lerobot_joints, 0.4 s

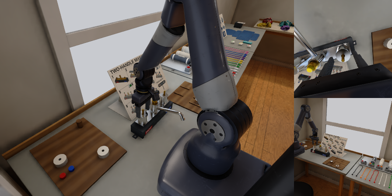R joints 13 36 111 0 33 -13, 397 -77 130, 0 0 -100, 0 100 0, 62. Torso joints 584. Base. Camera 56 388 655, 45 -65 -61, -81 -59 3
{"j1.pos": 13.0, "j2.pos": 35.7, "j3.pos": 111.5, "j4.pos": 0.0, "j5.pos": 32.8, "j6.pos": -12.9, "grip.pos": 56, "t1.pos": 584.4, "forward.pos": 0.0, "left.pos": 0.0, "turn_left.pos": 0.0}

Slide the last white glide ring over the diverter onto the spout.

{"j1.pos": 22.8, "j2.pos": 28.4, "j3.pos": 111.0, "j4.pos": 0.0, "j5.pos": 40.8, "j6.pos": -22.7, "grip.pos": 50, "t1.pos": 584.3, "forward.pos": 0.1, "left.pos": 0.0, "turn_left.pos": 0.0}
